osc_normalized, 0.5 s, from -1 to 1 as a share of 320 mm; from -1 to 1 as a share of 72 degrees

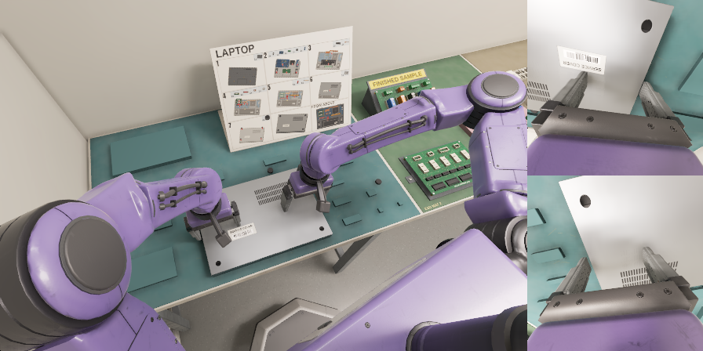R 395 -118 34, 1 7 -100, 20 98 7, 93. L 440 114 34, -1 -7 -100, 19 98 -7, 94. Base. Camera 149 166 712, 46 -29 -84, -51 -86 2

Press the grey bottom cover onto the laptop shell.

[0.001, 0.002, -0.018, 0.000, 0.000, 0.000, -1.00, 0.000, 0.000, -0.020, 0.000, 0.000, 0.000, -1.00, 0.000, 0.000, 0.000]
